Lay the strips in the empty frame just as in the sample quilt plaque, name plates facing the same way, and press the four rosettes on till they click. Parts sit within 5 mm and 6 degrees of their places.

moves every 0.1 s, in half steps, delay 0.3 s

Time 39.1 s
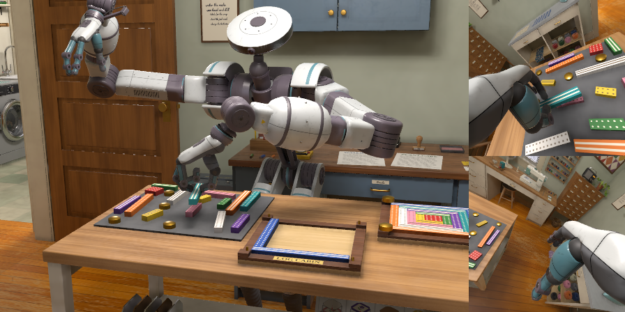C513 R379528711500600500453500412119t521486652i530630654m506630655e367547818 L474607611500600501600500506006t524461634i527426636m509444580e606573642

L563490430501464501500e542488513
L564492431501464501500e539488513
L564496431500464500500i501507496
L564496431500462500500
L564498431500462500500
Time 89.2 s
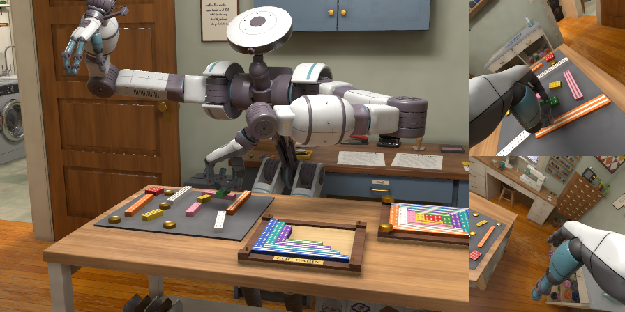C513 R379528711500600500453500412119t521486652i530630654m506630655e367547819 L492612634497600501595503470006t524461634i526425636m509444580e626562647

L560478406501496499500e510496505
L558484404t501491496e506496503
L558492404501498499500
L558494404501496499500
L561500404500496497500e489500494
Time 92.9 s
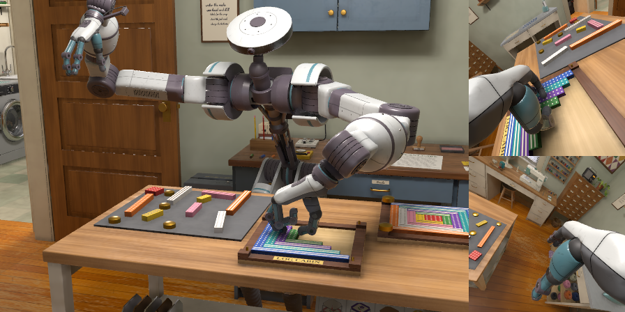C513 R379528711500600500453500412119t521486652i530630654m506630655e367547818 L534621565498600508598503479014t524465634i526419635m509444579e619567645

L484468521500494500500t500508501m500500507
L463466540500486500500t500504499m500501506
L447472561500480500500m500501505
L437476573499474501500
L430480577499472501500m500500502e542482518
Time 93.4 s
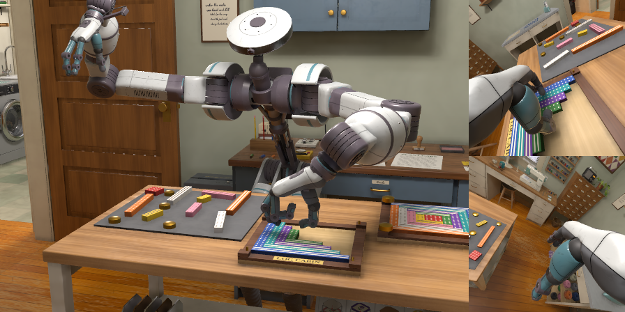C513 R379528711500600500453500412119t521486652i530630654m506630655e367547818 L532615567498600508598503481027t524474635i525409636m509445587e620563645

L428486578499472501500e528482512
L427490580499472501500e520484509
L428492581499472501500e515484508
L428494581499474501500e506484503
L428494578500474503500e496482498
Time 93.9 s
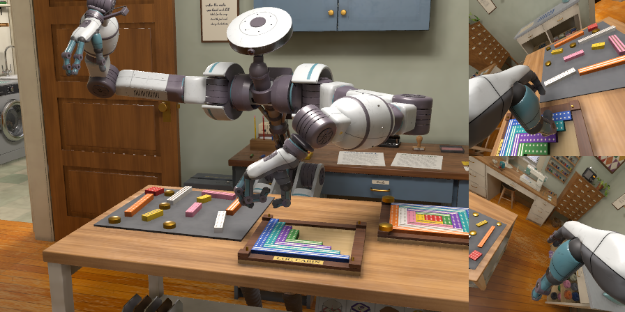C513 R379528711500600500453500412119t521486652i530630654m506630655e367547818 L515610585498600506600502504028t524475633i525408636m509446593e630560649

L428496578499472501500e486478494
L428500581499472501500
L425498581499472501500
L428500578500472500500
L428500578499472501500e445482480
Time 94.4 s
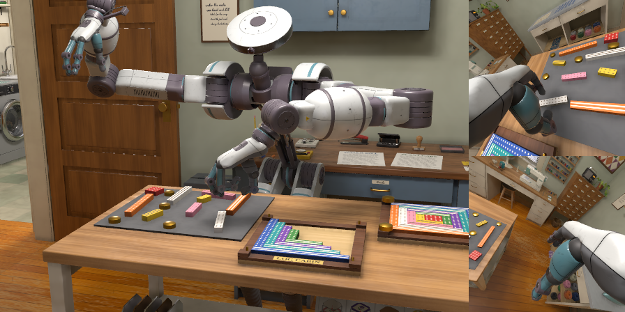C513 R379528711500600500453500412119t521486652i530630654m506630655e367546819 L496608606496600504596502529028t524475633i525408636m509446593e630555649

L428502578497472500500
L427502580499472499500
L427502580500472500500e414492476
L427504580500472500500e403490478
L428506578499472499500e392492481
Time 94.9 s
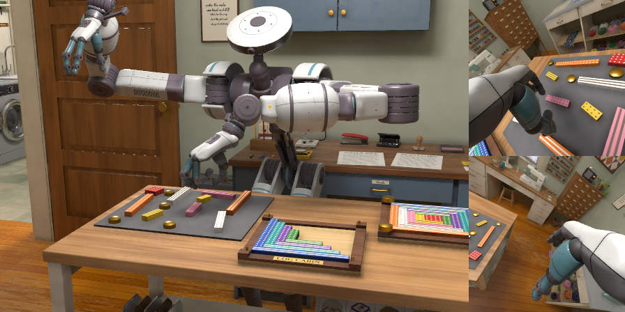C513 R379528711500600500453500412119t521486652i530630654m506630655e367547819 L476608627496600501585503553028t524475633i525408636m509446593e616551644

L427508580499472499500e384492485
L428512578499472499500e374496492
L427510577497474497500e371496497
L428516578497474497500e365498506
L430520577499474499500e365500514
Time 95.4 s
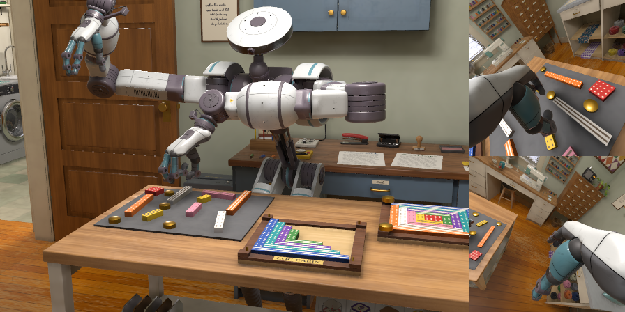C513 R379528711500600501453500412119t521486652i530630654m506630655e367547819 L457609648496600500568503573028t524475633i525408636m509446593e589549638

L438526566499476499500
L453530552499482499500
L471528530499488499500
L487524515
L497514506
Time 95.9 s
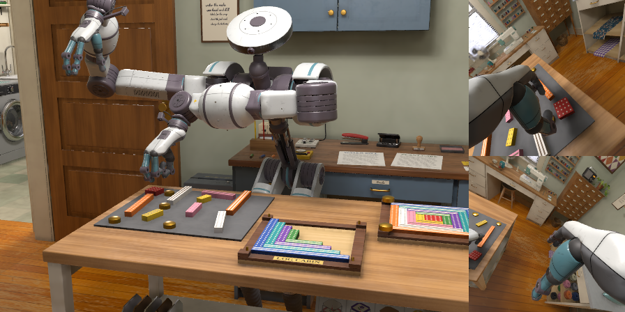C513 R379528711500600501453500412119t521486652i530630654m506630655e367547819 L438614668498600498549503587028t524475633i525408636m509446593e556550640

hold
L501500499
hold
hold
L500500500
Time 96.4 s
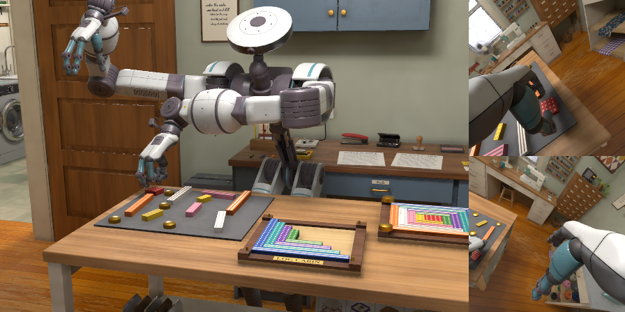C513 R379528711500600500453500412119t521486652i530630654m506630655e367547819 L434619672499600497544503590028t524475633i525408636m509446593e547553642

L500506500
L501514499
L501520499e501506499
L501518499e500504500
L500514500t500497500i500504499e500506500
L500510500t500495500i500505499e500504500
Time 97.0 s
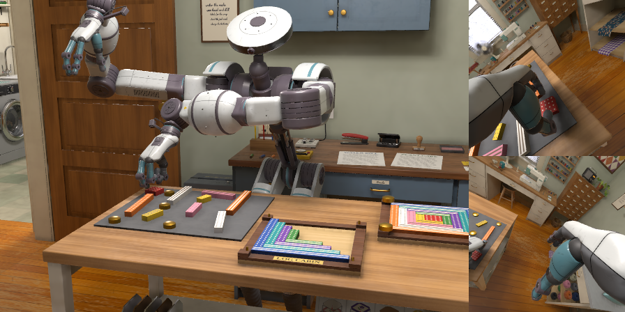C513 R379528711500600500453500412119t521486652i530630654m506630655e367547819 L434620672499600497544503590028t524475633i525408636m509446593e547554642

Li500505500
Lt500496500i500504500
Lt500498499i500503499m500500499
Lm500500498
Lt501497499i501504499m500500497
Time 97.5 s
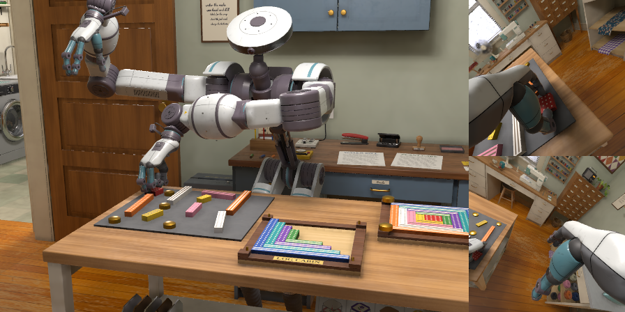C513 R379528711500600500453500412119t521486652i530630654m506630655e367547819 L434623672499600497544503590022t524472633i525412635m509446593e547555642

Lm500500497
Li501505499m500500497
L500500500t500496499
L500498500t500495499i500506498m500500498
L500490500t500494499m500500498
L500482500t500493498i501507498m500500497
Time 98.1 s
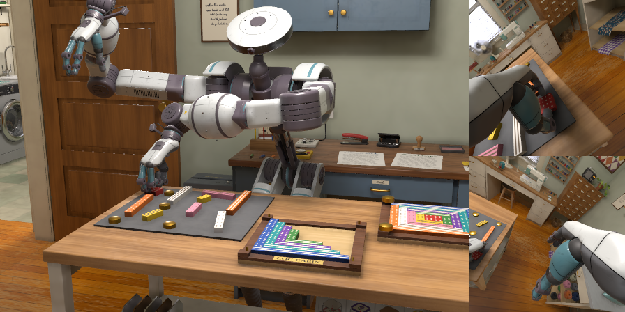C513 R379528711500600500453500412119t521486652i530630654m506630655e367547819 L435623672499600497544503590022t524471633i525413635m509446589e547555642

L503472497i501508498
L507466493500502500500t501492497m500500497
L519460479501508501500t501491497i502509497e543478490
L538458459501514501500i502510496m500500497e574474485
L557460441501520501500t501490497e607478482
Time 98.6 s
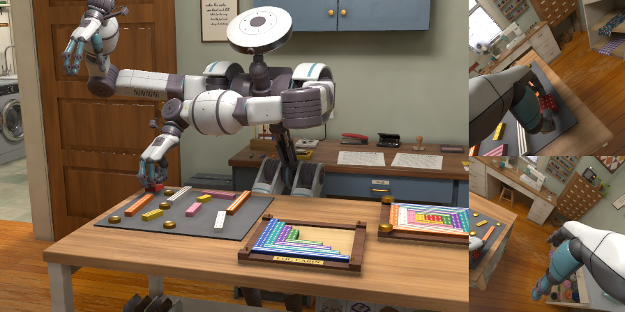C513 R379528711500600500453500412119t521486652i530630654m506630655e367547819 L435619672499600497544503590022t524471634i525414636m509445585e548553642

L569466430501524501500i501511496m500499497e624486486
L575472425501526501500t500489497m500499497e632494491
L573478423501526501500e630496499
L573482423501526501500m500500498e629500506
L576484423501526501500e624504512
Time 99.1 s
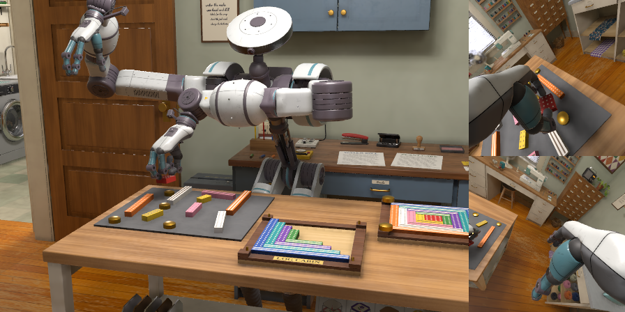C513 R379528711500600500453500412119t521486652i530630654m506630655e367547819 L448609658498600498558503581022t524471634i525414636m509445581e569548638

L575486422501528501500t501490496i502510496e615506518
L576492423501528501500e608510522
L576490420501526501500t501490497e600510524
L576492420501526501500e591508527
L573492420501526501500
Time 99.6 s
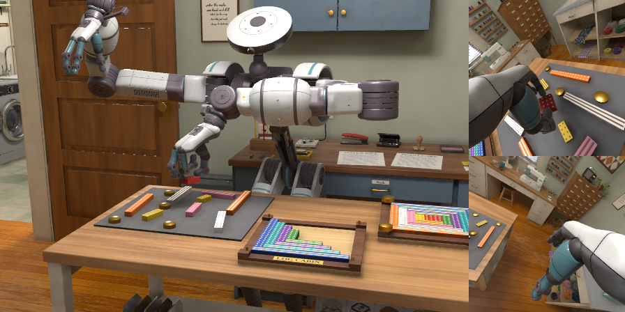C513 R379528711500600500453500412119t521486652i530630654m506630655e367547819 L468604638496600499577503564022t524471634i525414636m509445579e603548640

L573490420500526500500
L576500423501526499500
L575496422503528500500e546512520
L573500420503528500500e538512517
L575500419500526500500e529516514
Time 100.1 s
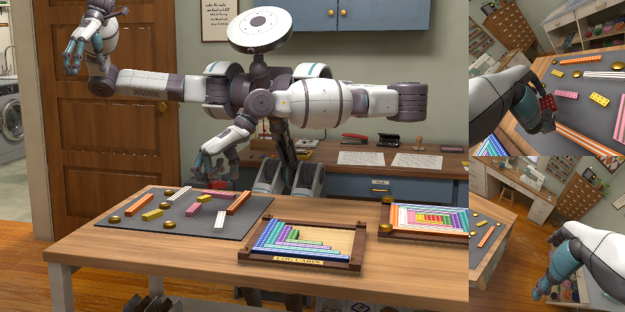C513 R379528711500600500453500412119t521486652i530630654m506630655e367547819 L488603617496600501590504543022t524471634i526414636m509445579e625550647

L576502420500526500500e520518509
L575502422500528500500e510516505
L575506422501528499500e500514500
L573506420501526499500e489512494
L573508420499526499500e483510491
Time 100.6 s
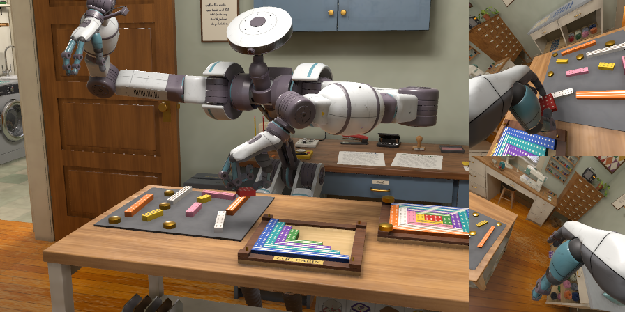C513 R379528711500600500453500412119t521486652i530630654m506630655e367547818 L509602596495600503598504520022t524471634i526414636m509445579e635555651

L575512422500528497500e471510486
L572516422500528497500e462510483
L570522423501526499500e453510479
L564532431500522497500e453514479
L550534445500518497500e454512483
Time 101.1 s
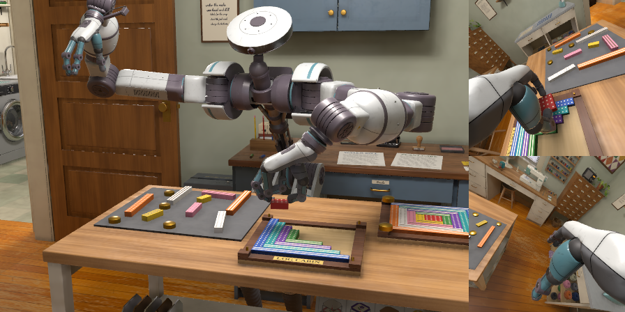C513 R379528711500600500453500412119t521486652i530630654m506630655e367547819 L529604575496600505600504494022t524471634i526414636m509445579e632558650

L531538466499512496500e464510485
L513528485
L504520496
L500506500499502499500
hold
